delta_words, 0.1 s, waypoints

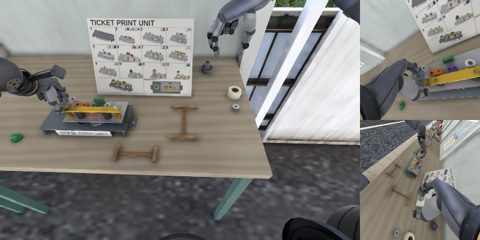R 127 234 441, 0 100 0, -99 0 11, 45, tips 15 17 124, 23 76 125, 7 76 125, -10 41 66, -21 39 60. L -398 412 417, 0 100 0, 28 0 -96, 39, tips 18 -18 125, 24 -72 125, 6 -73 125, -10 -40 66, -21 -39 60. Base. Head -14 50. Camera 1377, -1 76 64, 100 1 0

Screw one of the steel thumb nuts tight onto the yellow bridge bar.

R right 1 down 1 away 1 tipaway 0 open 1t500501500i500500500m500500500r500500500l501500499 L right 2 near 1 ccw 14 close 2t497499500i500500500r500500500l500500500 B501500500 E501500
